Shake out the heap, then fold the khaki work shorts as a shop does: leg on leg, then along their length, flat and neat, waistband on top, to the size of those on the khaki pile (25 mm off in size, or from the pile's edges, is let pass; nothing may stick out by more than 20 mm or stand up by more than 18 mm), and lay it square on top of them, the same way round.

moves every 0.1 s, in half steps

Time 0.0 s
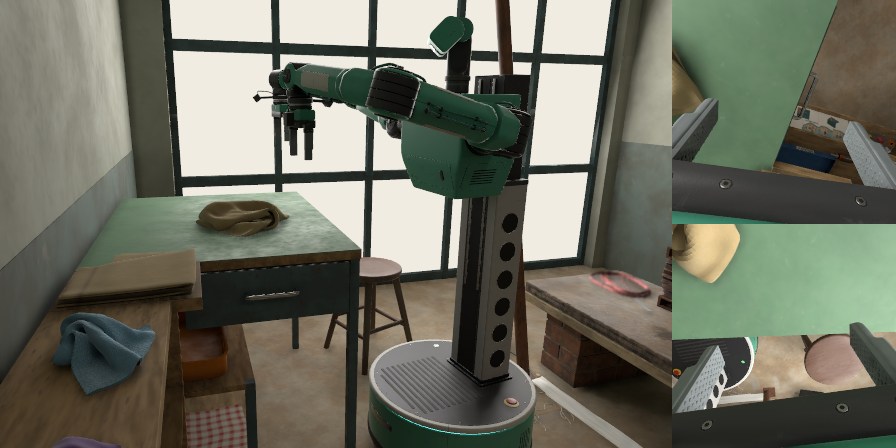C514 R450537723500600499460501592110e523496779 L475540597500600500541500409110e531497524

R504498500 L502498498
L498496494500500502500
L493494486498500506500
L484488473497500508500
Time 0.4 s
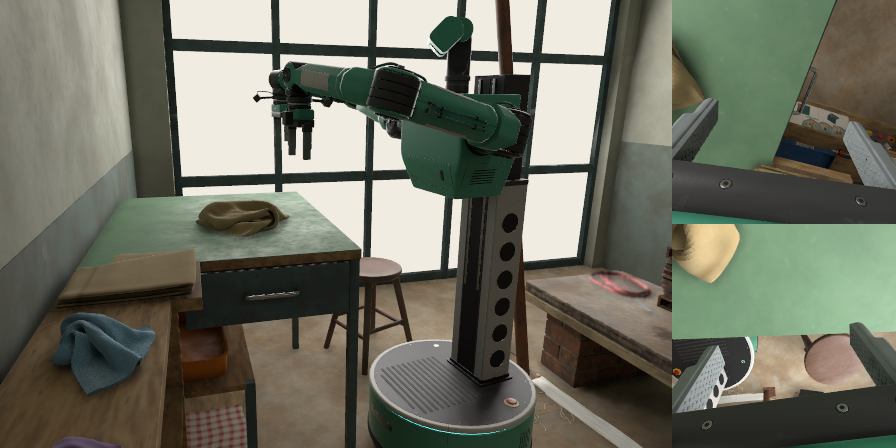C514 R450537723500600499460501592110e523496779 L474540595498600499541500409110e532497523

L475482458497500508500
L466476444497500508500
L458474433495500508500
L453472427495500508500
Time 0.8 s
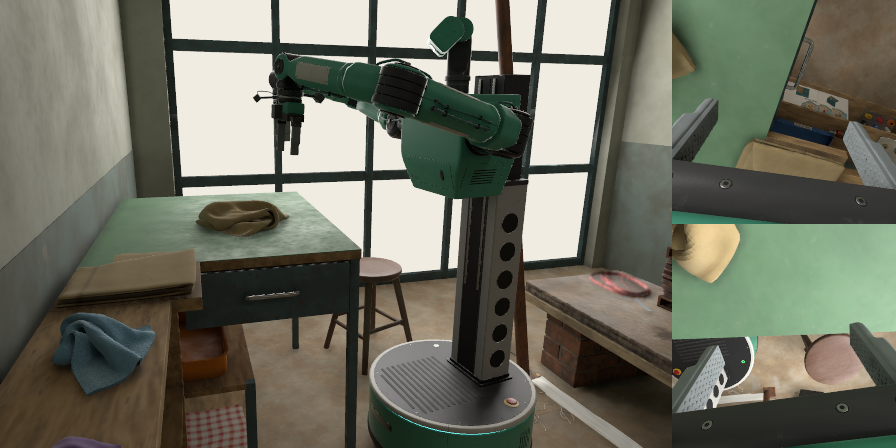C514 R450537723500600499460501592110e523496779 L465535583492600496541500409110e534495520

L449470420495500508500
L447468418497500508500
L445466416497500510500
L447466420495500510500
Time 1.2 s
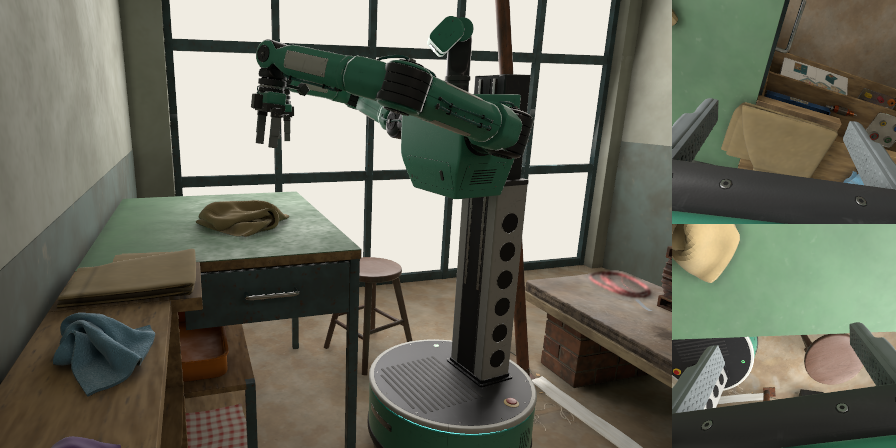C514 R450537723500600499460501592110e523496779 L453529565487599494541500409110e536494518

L451468425495500508500
L456472433495500508500
L462478441495502510500
L473482454497500510500
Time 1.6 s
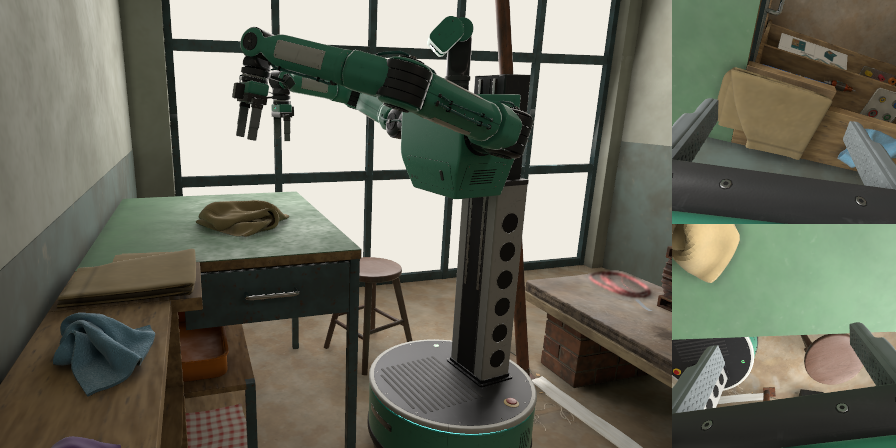C514 R450537723500600499460501592110e523496779 L444523552481598492540500408110e536492519

L482486469497500508500
L491492481498500506500
L498496494
hold
hold
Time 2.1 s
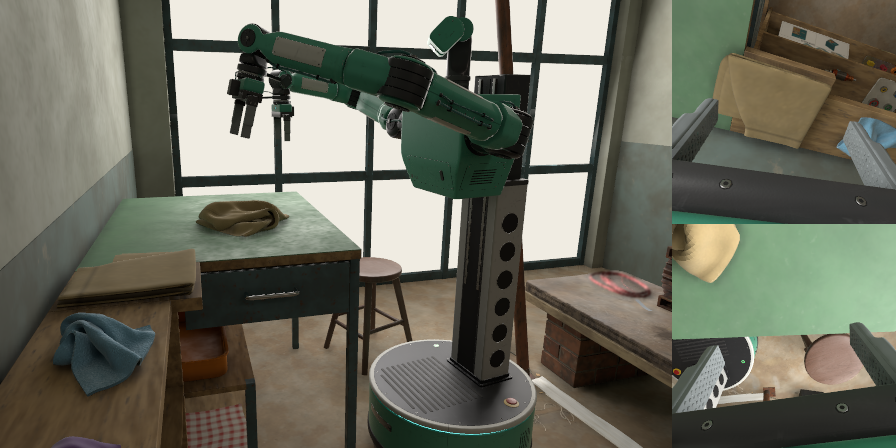C514 R450537723500600499460501592110e523496779 L442522549478597490540500408110e537492518

hold
hold
hold
L506498498
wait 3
R504498498
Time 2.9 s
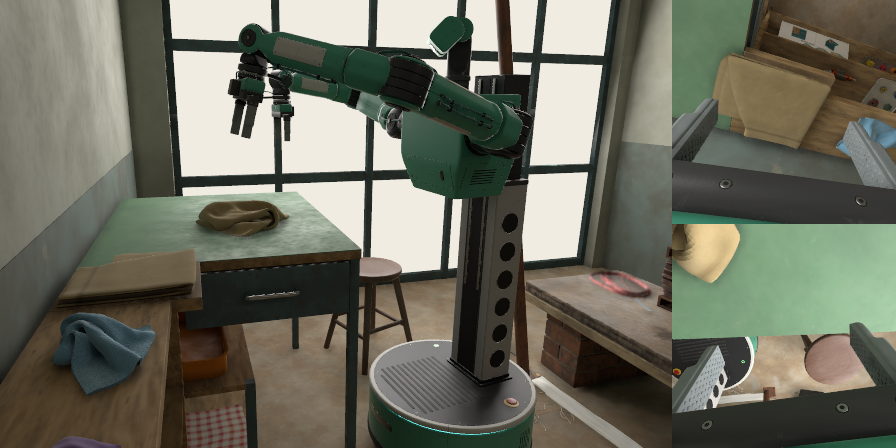C514 R450537723500600499460501592110e523496779 L442522549478597490540500408110e537492518

R504498494 B500499499
R505496488 B501498498
R505498484500498500500 B501496496
R503500480 B502494494
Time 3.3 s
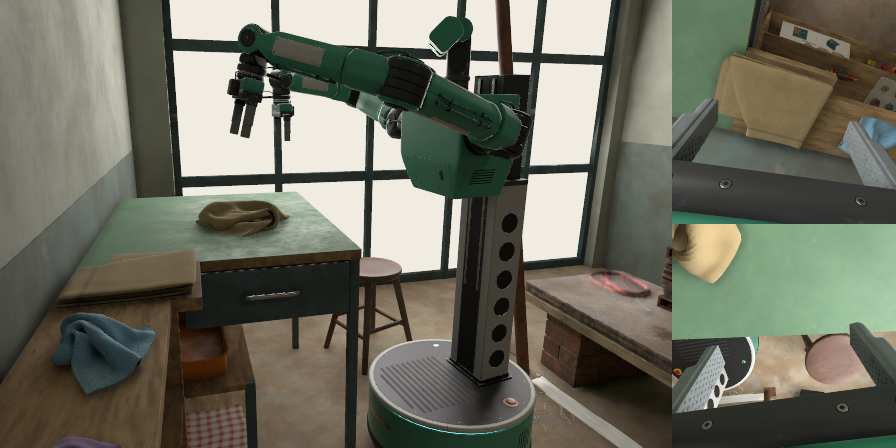C514 R450537722500600499460501592110e523494780 L441522550478597491540500408110e536491519

R504498474500496500500 B502492493
R506498468 B503491491
R506498462500496502500 L504498498 B503490490
R507496456500494502500 B503489489
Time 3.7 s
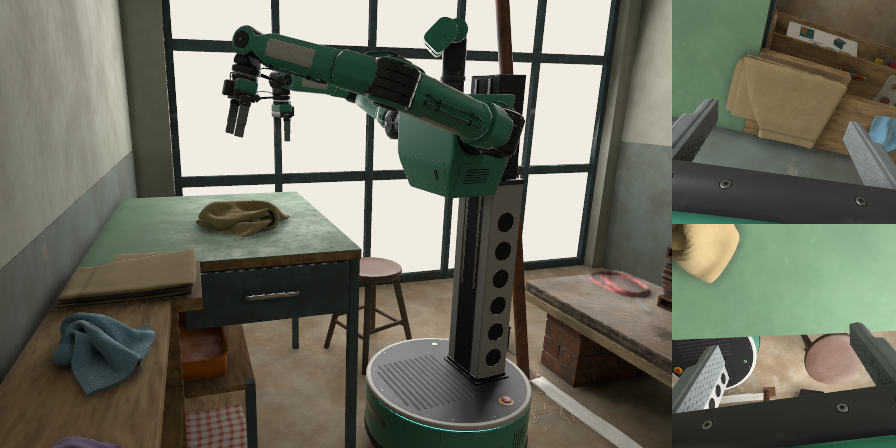C514 R450537723500600500460500592110e522489782 L436522558478597491537500407110e530492524

R507496452500494500500 B504488488
R507496450500496500500 B504486486
R506498446498496500500 B504485485
R506500444498494500500 B504485485
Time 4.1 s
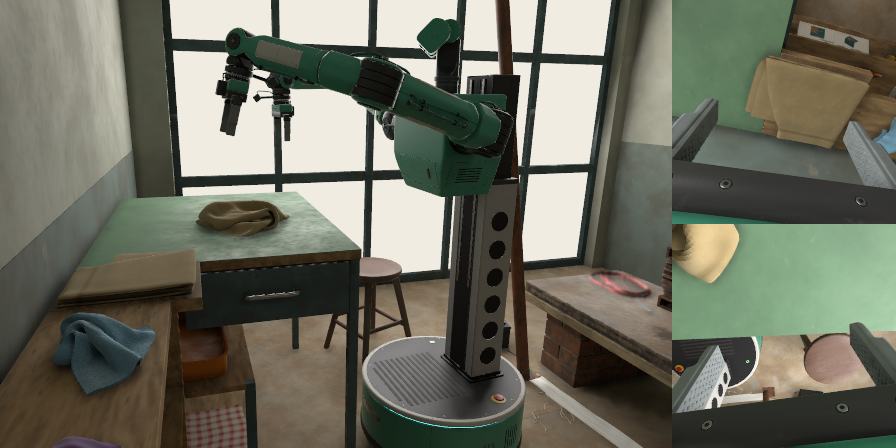C514 R450537723500600500460500592110e520481785 L430522567478597492534500406110e522491531

R508498442498494500500 B505485485
R508496440500494500500 B505484484
R508496438500492500500 B505484484
R508498440500492502500 B505484484
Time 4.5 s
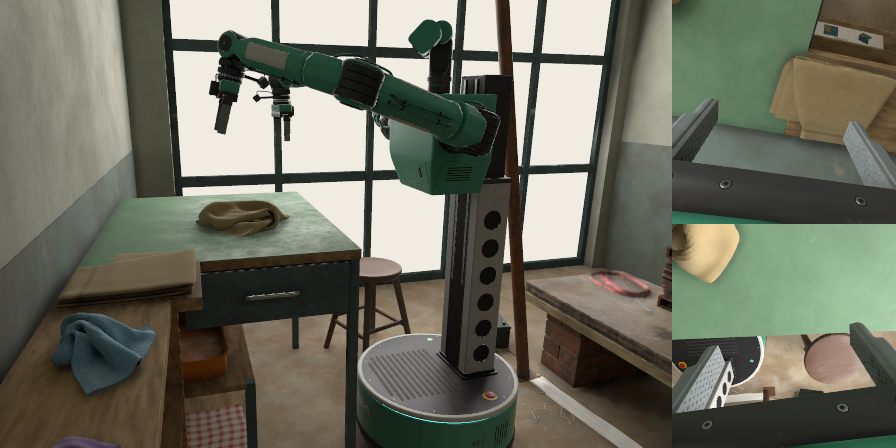C514 R450537723501600500460500592110e517473787 L422522582477597493529500404110e512491541

R508498440498494502500 B505484484
R508496442498494500500 B504484484
R508498444500494500500 B504485485
R508498446500494500500 B504485486
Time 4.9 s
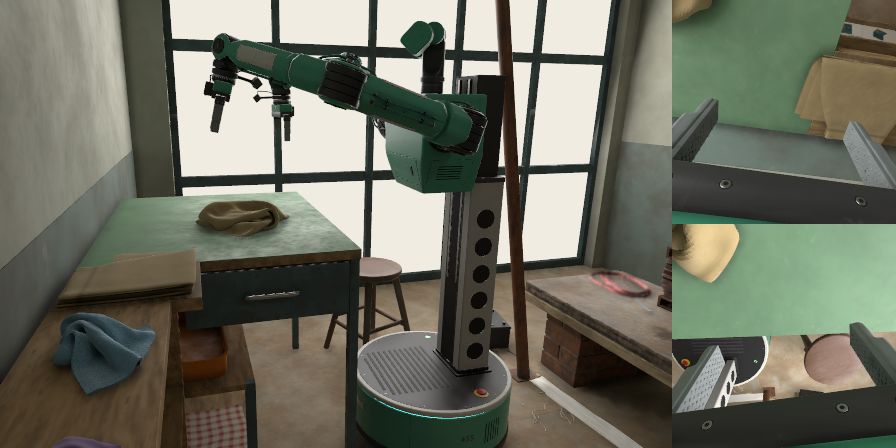C514 R450537723500600500460500592110e515467789 L415522596477597494525500403110e504491550

R507496448 B504486486
R505498452500496500500 L502498498 B504487487
R505498456500494500500 B504489488
R505498460 B503490490
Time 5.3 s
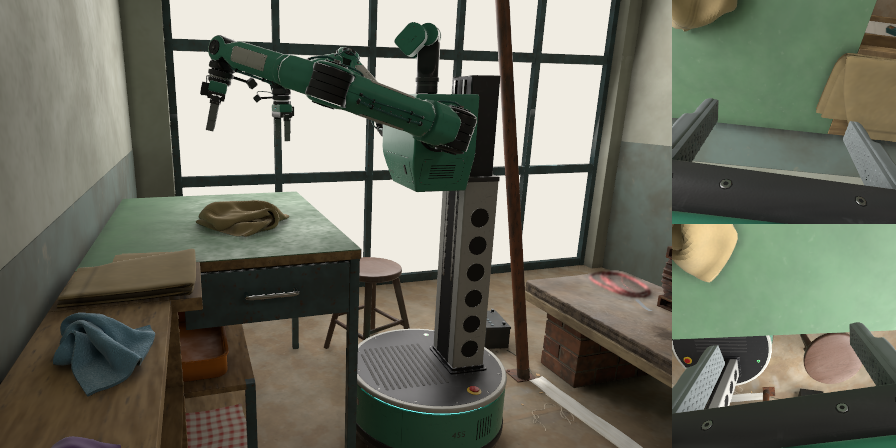C514 R450537723501600500460500592110e512462790 L409522608477597495521500402110e496491559

R504498466498496502500 B502491491
R506496470 B502492492
R506496476500498500500 B502494494
R503498482 B502495496
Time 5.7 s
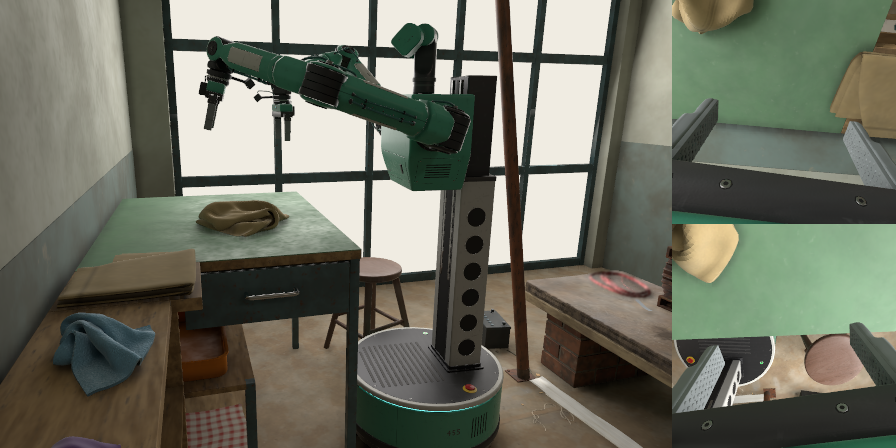C514 R450537724500600499460501592110e511460791 L407522616477597495519500402110e492491564

R503498486 B501497497
hold
hold
hold
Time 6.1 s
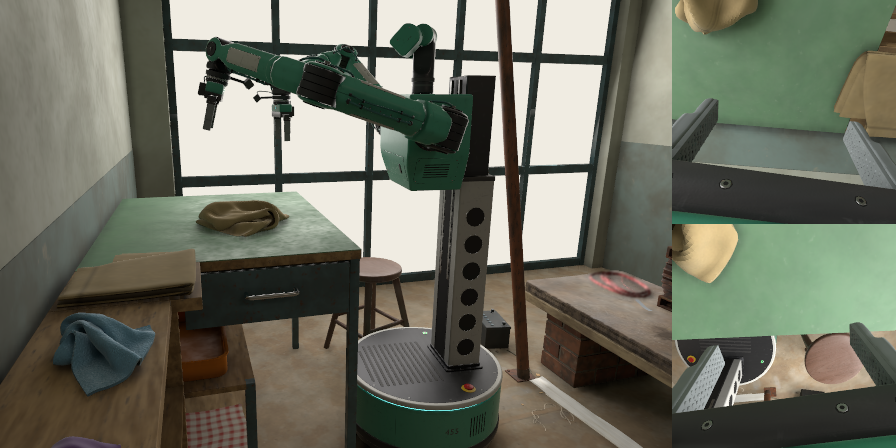C514 R450537724500600499461501592110e510459792 L406522617477597496518500402110e491491565

hold
hold
hold
R502498500
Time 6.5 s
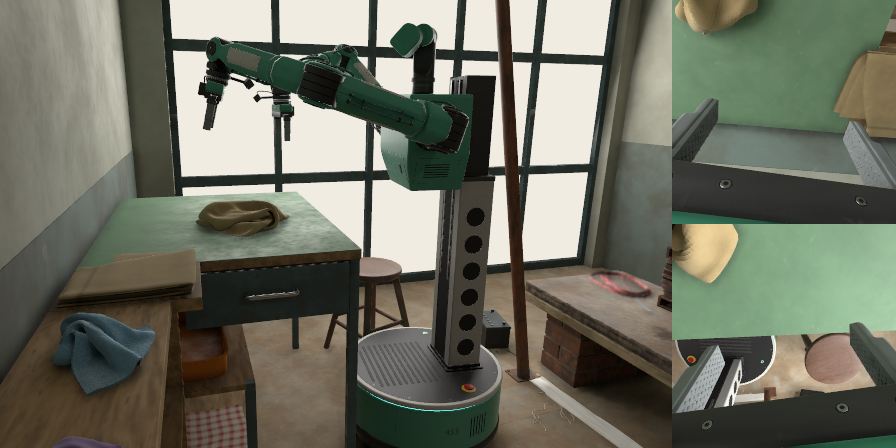C514 R450537724500600499461501592110e510459792 L406522617477597496518500402110e491491565

R502496506500502500500
R501496516500504502500
R500496526500506502500
R502496534498508502500e519506519
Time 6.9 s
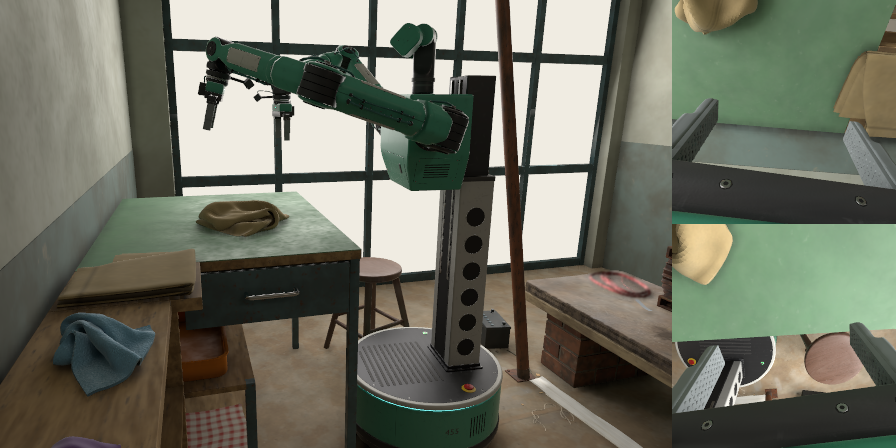C514 R450537727500600499463501593110e512460794 L406522617477597496518500402110e491491565

R501494544498508504500e524508524
R501496552498510504500e530514530
R502500558496512504500e532522534
R504502562496514504500e536526538
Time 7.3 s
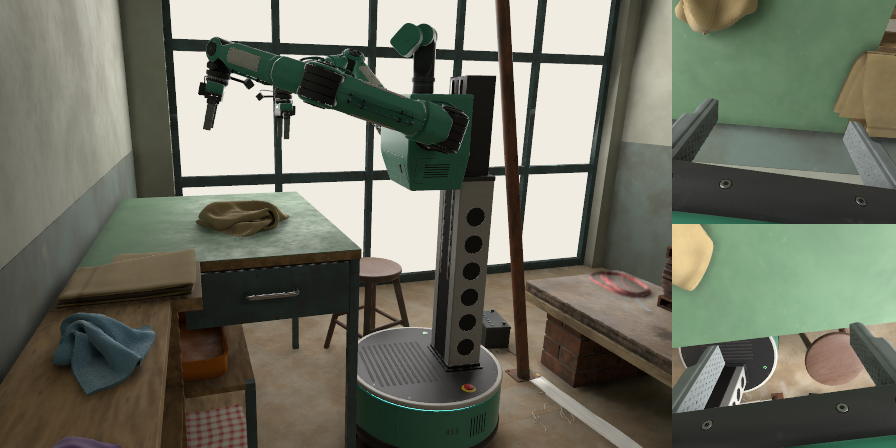C514 R450537738497600496470503595110e519464801 L406522617477597496518500402110e491491565

R506506567494514502500e537532541
R510514567494514502500e539538541
R514520567492514501500e539548543
R516526563490512501500e539554543
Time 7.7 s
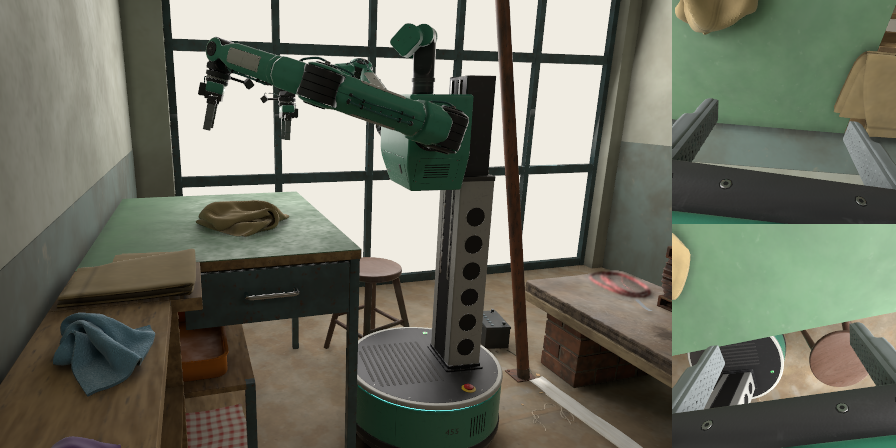C514 R451540752495599491480508598110e529473811 L406522617477597496518500402110e491491565

R516534557490512499500
R517544547488510499500
R518552537486508497500
R517558523486504497500e514584531
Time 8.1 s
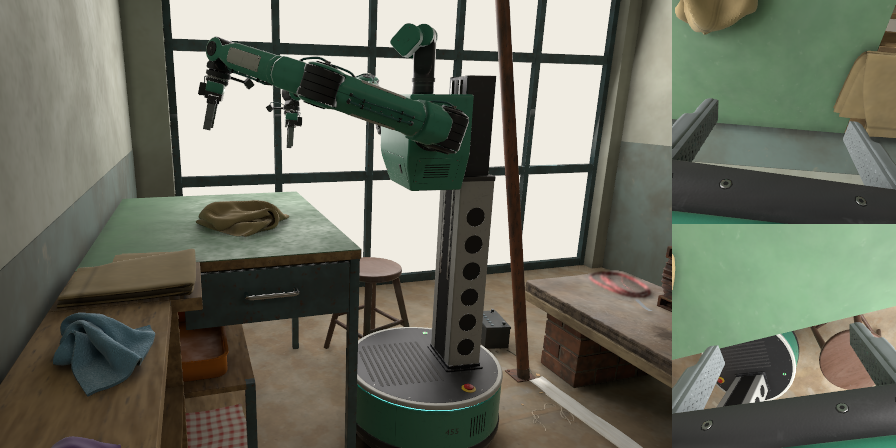C514 R454549763495598482487518598110e537489820 L406522617477597496518500402110e491491565

R515564509486502495500e510590529
R514568493484498495500e499598522
R512570475484494495500e487604515
R507568458486490497500e475606508
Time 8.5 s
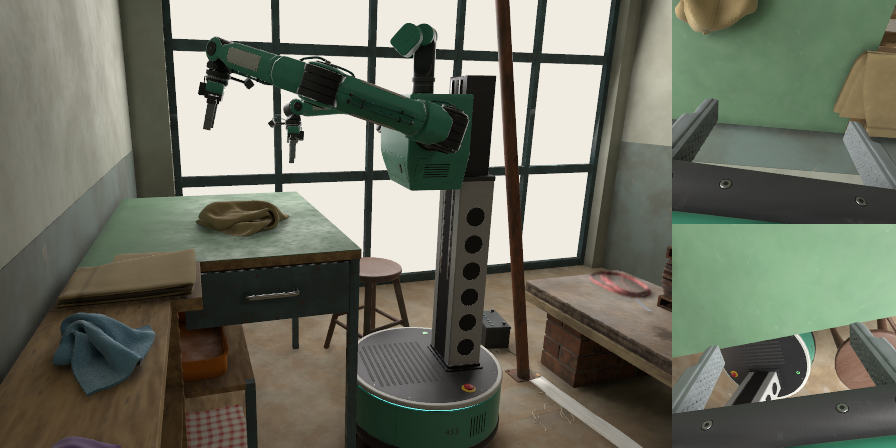C514 R456564762499595470487530595110e538508825 L406522617477597496518500402110e491491565

R502566444486486497500
R499560430488484497500e451606491
R497556418490480497500e439596480
R494546407492476499500e430584471
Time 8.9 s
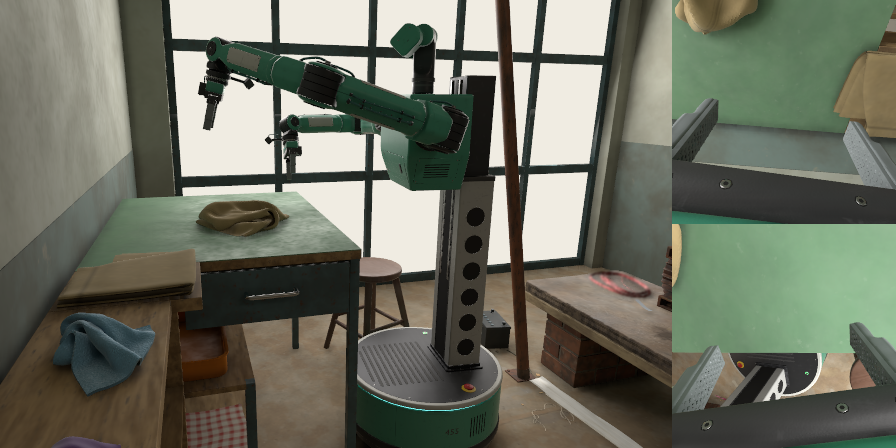C514 R455577748505592462477538589110e529528823 L406522617477597496518500402110e491491565

R494540401494474500500e422574463
R497532396496472502500e419562457
R499524394498470504500e415546450
R499516396502468504500e411534446
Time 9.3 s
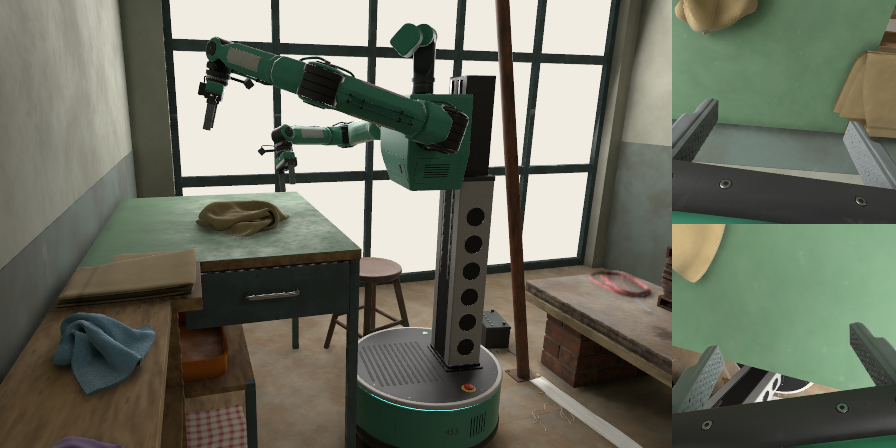C514 R454584730512591461461541583110e512541815 L406522617477597496518500402110e491491565

R501510398504468506500e412522442
R502506402507468509500e412508438
R506502410509468511500e418496438
R505500418509468511500e422488437
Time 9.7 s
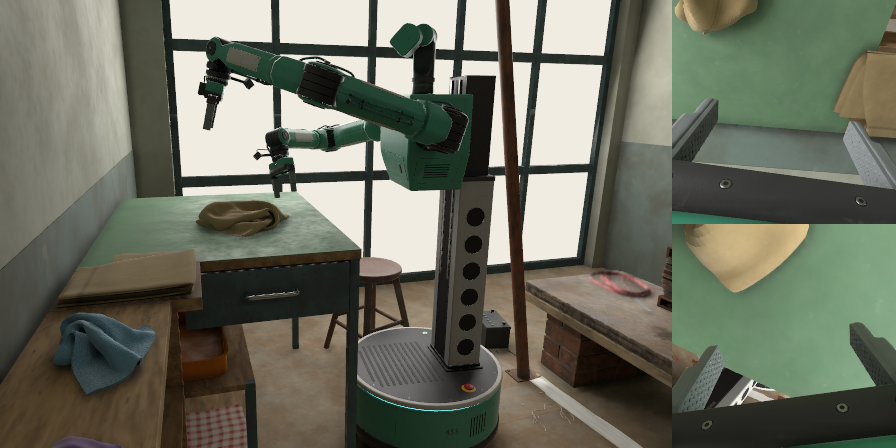C514 R453587706516594469438534571110e494543802 L406522617477597496518500402110e491491565

R505498426511470511500e428484437
R506496434513472513500e434478438
R506494442513474513500e440472438
R505494452513476513500e449468447
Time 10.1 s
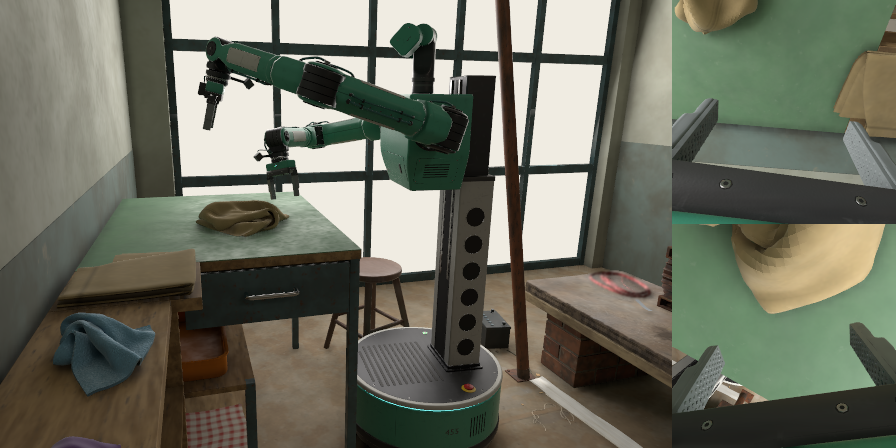C514 R454587692513597481422522559110e480538790 L406522617477597496518500402110e491491565

R503494460513478513500e454464445
R502494466513482513500e459464447
R502494472513484511500e467470456
R501494478511486509500e473472460
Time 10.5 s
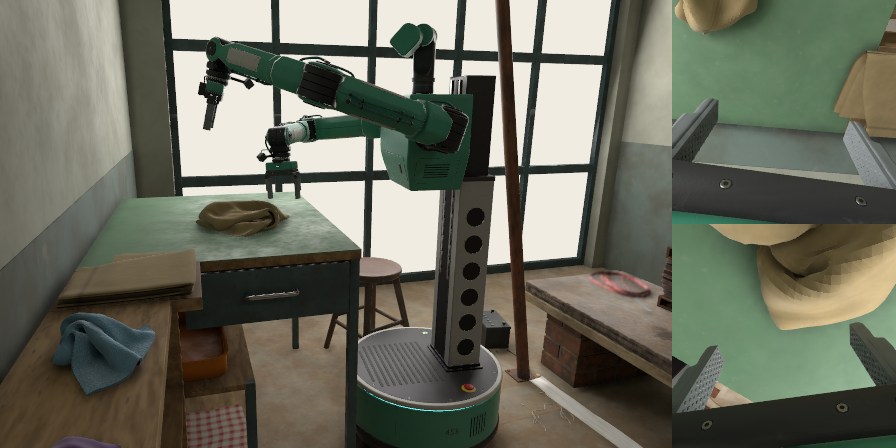C514 R454586685507599491414510550110e472531780 L406522617477597496518500402110e491491565

R501494482509488509500e478474466
R501494486507490509500e484476475
R501494490506492506500e487484477
R500496494504496504500e493492487
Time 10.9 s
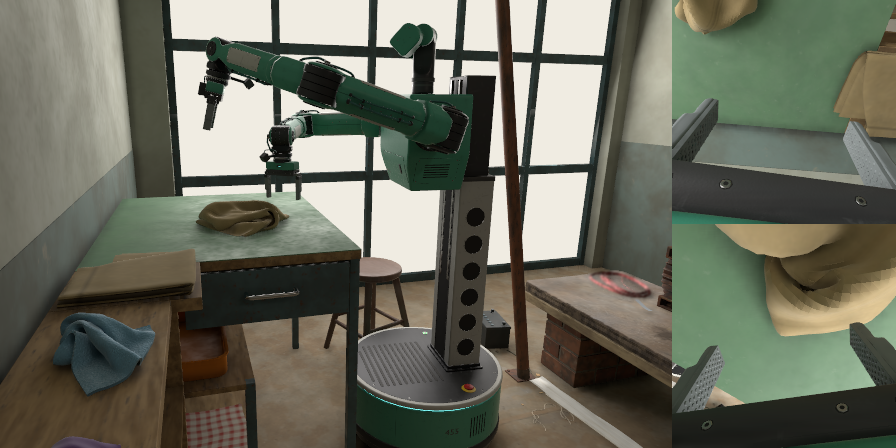C514 R454585682501600499409501542110e468525774 L406522617477597496518500402110e491491565

hold
hold
hold
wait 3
R504496498
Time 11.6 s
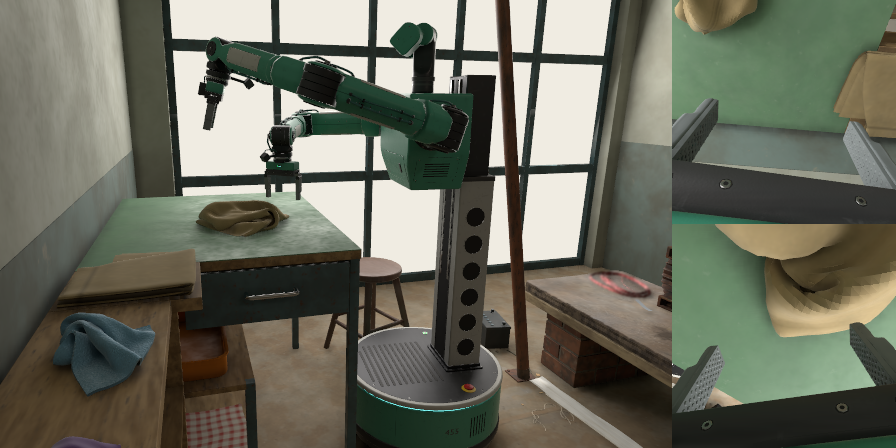C514 R454585681500600499409500541110e468525774 L406522617477597496518500402110e491491565

hold
hold
hold
L506506500502490498460
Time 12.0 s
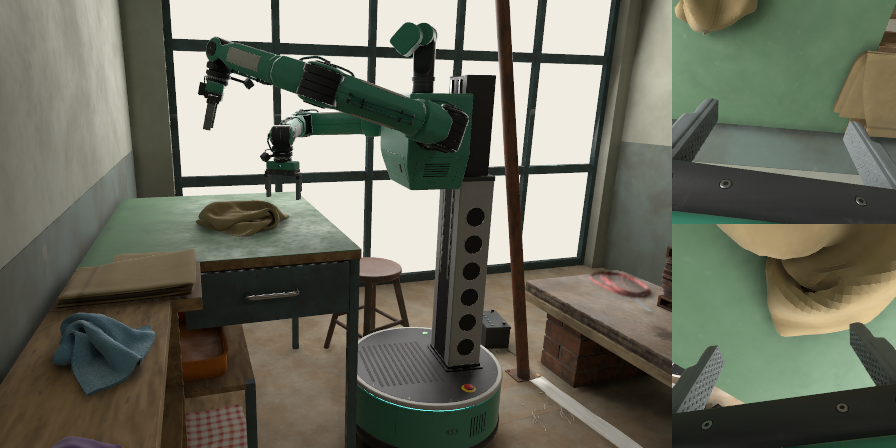C514 R454585681500600500409500541110e468525774 L406522617477597496519500402110e491491565

L512518501504480494460
L518536503504476494460
L522550505504474494479
L526564506504474494500
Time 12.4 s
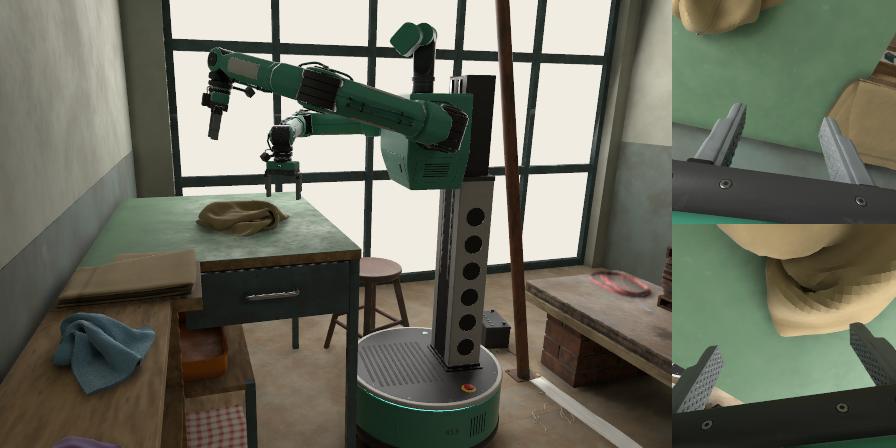C514 R454585681500600499409500541110e468525774 L409531618482598495536502407064e491494564

L532574508504476494500
L535586510505476492500
L535592510505476492500
L537596512504476494500
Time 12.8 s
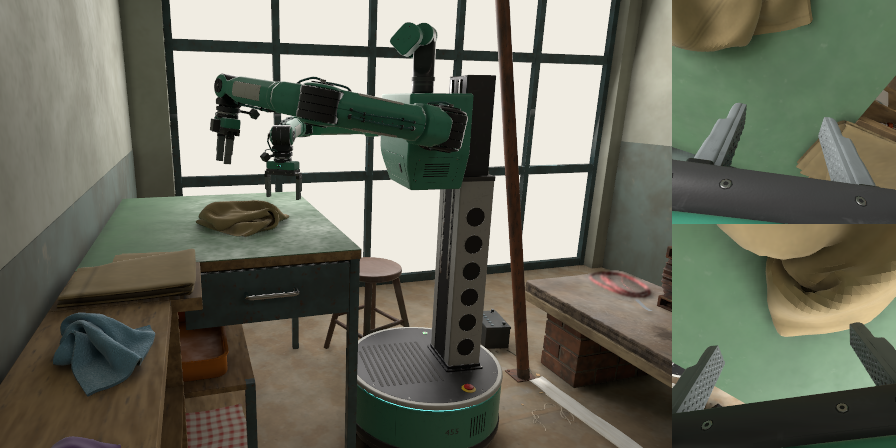C514 R454585681500600499409500541110e468525774 L416550620488599495552502415064e491503560

L537598512504474494500
L537596512504474494500
L537594512504476494500
L535588510504476494500
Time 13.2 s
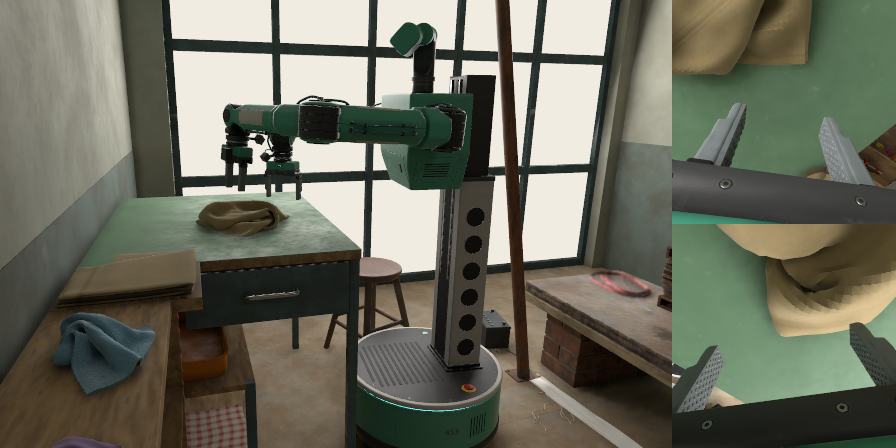C514 R454585681500600499409500541110e468525774 L424571623492600496567503426064e491513557

L531580510505476492500
L528568508505476492500
L524556508504476494500
L518540505504476494500
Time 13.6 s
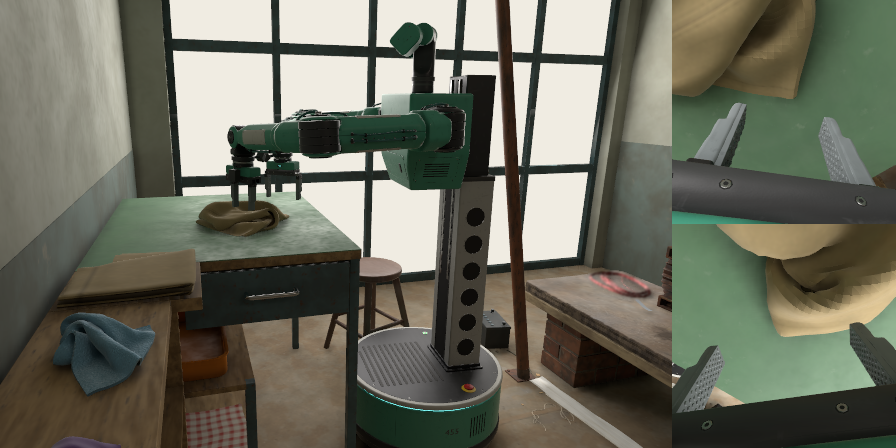C514 R454585681500600499409500541110e468525774 L429585625498600498580501440064e491522556

L514524505504478494500
L508512503502486496500
hold
hold
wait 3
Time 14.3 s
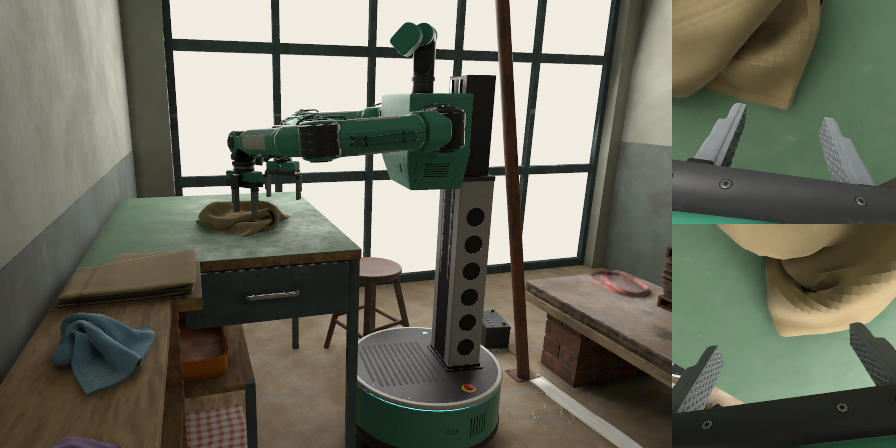C514 R454585681500600500409500541110e468525774 L430587625500600500584500446064e491524556

L500496500
hold
hold
hold
R502508500502500500460 L502506500
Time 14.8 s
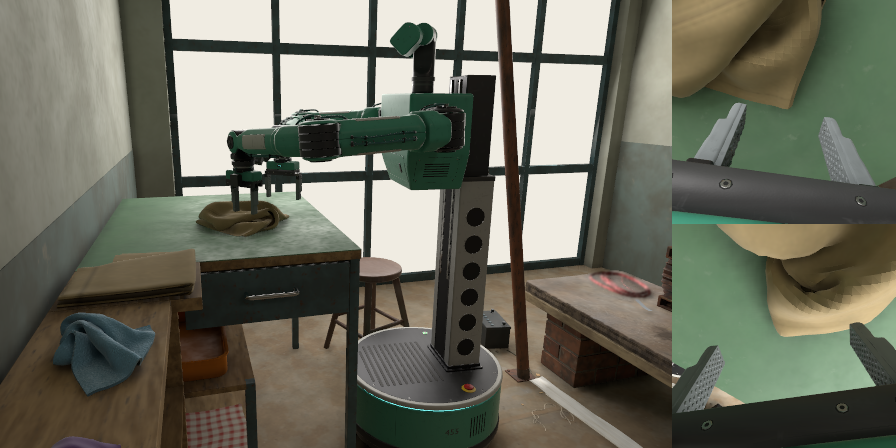C514 R454585681500600500409500541110e468525774 L430587625500600500584500446064e491524556

R502518502502500500460 L504516500500504500500
R502532502500502500465 L504528500502506500500
R500542502 L502536500502506500500
R500550504500502500500 L502544500500506500500
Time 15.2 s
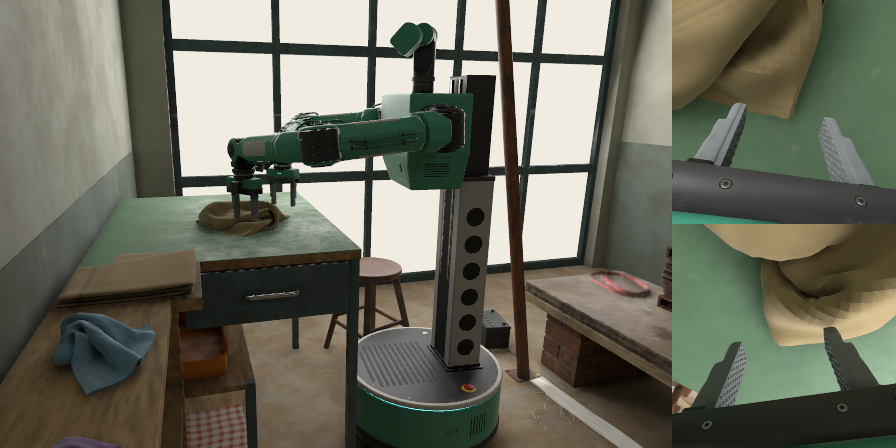C514 R454593682500600500409500542067e468528773 L430594625500600500582500443064e491527556

R500552504 L502544502500506502500
R500546504500502500500 L504540502500506502500
R502536502 L504532500
R504526500e498508496 L502524498500502500500
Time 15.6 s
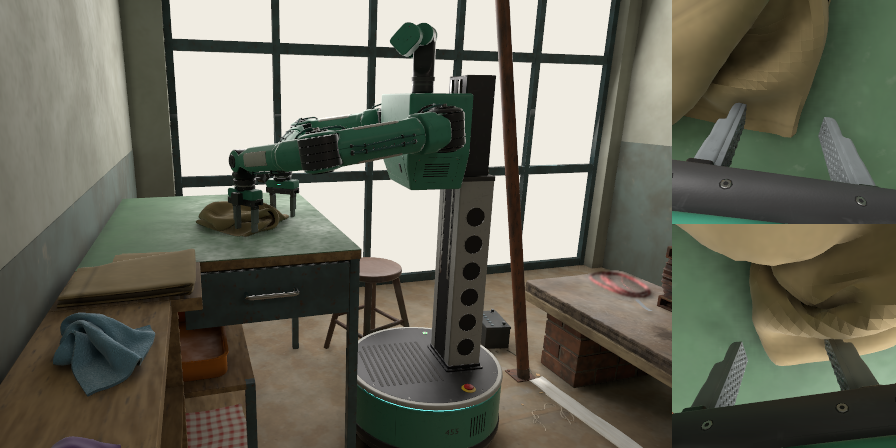C514 R454602682501600500410501543068e468534773 L430602626500600500580500440064e491531557

R504520500 L502518498
R500514498 L502514500
R502512500502502500500 L502510500
R502514500 L502508500
